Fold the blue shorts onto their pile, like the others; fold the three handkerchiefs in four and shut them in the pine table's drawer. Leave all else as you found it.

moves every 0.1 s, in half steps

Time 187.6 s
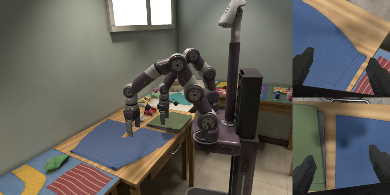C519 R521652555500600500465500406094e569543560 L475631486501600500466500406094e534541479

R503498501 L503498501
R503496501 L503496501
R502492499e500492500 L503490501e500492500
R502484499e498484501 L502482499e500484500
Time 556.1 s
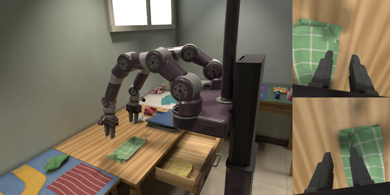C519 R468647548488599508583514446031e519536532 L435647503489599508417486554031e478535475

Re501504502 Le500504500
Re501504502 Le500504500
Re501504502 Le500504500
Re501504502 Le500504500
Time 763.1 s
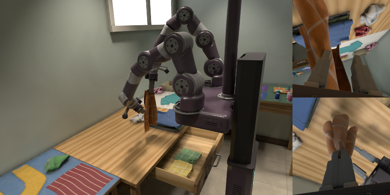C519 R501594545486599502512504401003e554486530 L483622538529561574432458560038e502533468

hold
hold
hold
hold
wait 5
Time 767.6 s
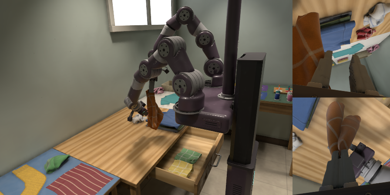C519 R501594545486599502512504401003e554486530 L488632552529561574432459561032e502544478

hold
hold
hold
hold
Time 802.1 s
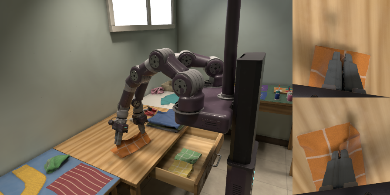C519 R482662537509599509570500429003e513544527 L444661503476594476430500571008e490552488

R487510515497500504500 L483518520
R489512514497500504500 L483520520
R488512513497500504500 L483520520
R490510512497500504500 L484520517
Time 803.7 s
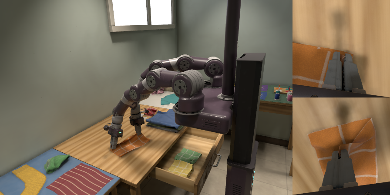C519 R476669544506600501570497429003e513554534 L434674514478594474430503572008e487577492

hold
hold
R504496498
R505490493
R508486489
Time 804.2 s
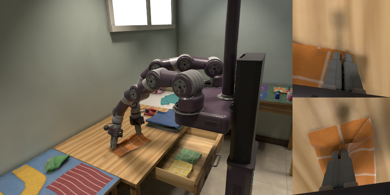C519 R476667543506600501570497429003e513553534 L434675513478594474430503571008e487577492

R509484487503500501500
R507482487
R509482487501500502500
R507484487501500502500 L502498499
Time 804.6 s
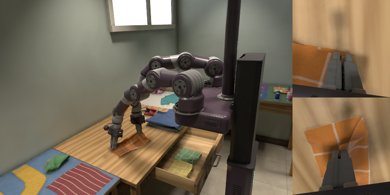C519 R477664541504600502570499429003e513548532 L434675513478594474430503571008e487577492

R508486489
R507488492
R504490494
hold
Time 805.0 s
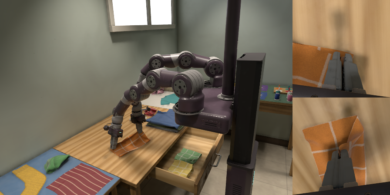C519 R478662539504600503570499429003e513546531 L434675513478594474430503571008e487577492

R504498498501500502500
hold
hold
R499496503500500500531
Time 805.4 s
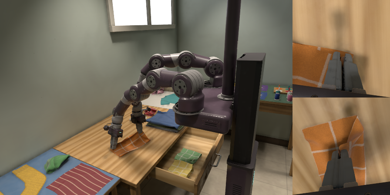C519 R478662539503600503570500429003e513545530 L434675513478594474430503571008e487577492

R496494506
hold
hold
hold
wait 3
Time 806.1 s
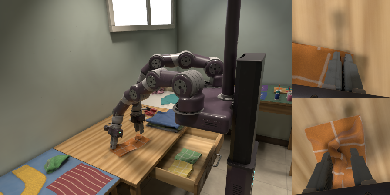C519 R477662540503600503570500429034e513545531 L434675513478594474430503571008e487577492

R502492504
R499484507
R499476512498500501500
R499472516497500504500
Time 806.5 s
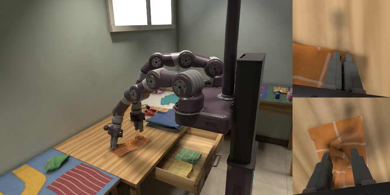C519 R477659541503600503570500429034e514543532 L434675513478594474430503571008e487577492

R497470517497500504500
R497468517497500504500
R498472514
R499476512498500501500
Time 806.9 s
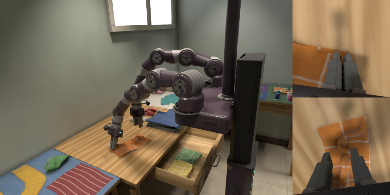C519 R476653545500600501570500429034e515538535 L434675513478594474430503571008e487577492

R500482509498500501500
R501486506
R502492504
hold
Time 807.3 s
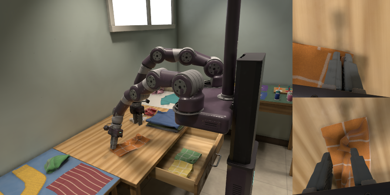C519 R476650547500600500570500429034e516536536 L434675513478594474430503571008e487577492

hold
hold
R504494500498500501500 L505490497502498499500
R507488501497498504500 L510480497503498496500
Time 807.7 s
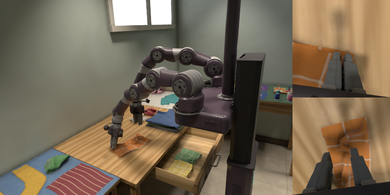C519 R476649547499600499570500429034e516535536 L435674513478594474430503571008e486576492

R511482504496496504500 L513468496504498496500
R515480504494496505500 L519460493504496496500
R515480504494496505500 L521456492505496493500
R513480503494494505500 L519456493505496493500
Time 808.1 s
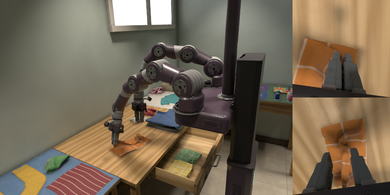C519 R479645548495600495573500431034e519530539 L438666512482596478428503570008e486564491

R512480501494494505500 L519454493505496493500
R512482501494496505503 L521454492505496493500
R511482499494496505500 L521452494505496493500
R510482497493494504500 L521450494505496493500
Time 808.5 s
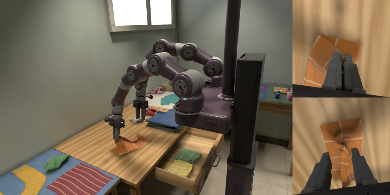C519 R481642548492599490575500434037e521526541 L442656511487598482426503568008e486551490

R512484496491494504500 L521448492504496496500
R511486495488494508500 L520448490504496496500
R510488493488494508500 L521444489504496496500
R509486496488496508500 L521442489504496496500
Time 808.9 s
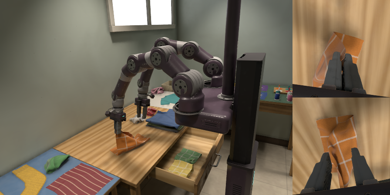C519 R482639547487597482578499438037e524523543 L447644509490598486425502566008e488538487

R511486495488496508500 L523442488504494496500
R508486494488496508500 L521440489505494497500
R510488493487494509500 L521440489504496496500
R509488491487494509500 L521440489504496496500
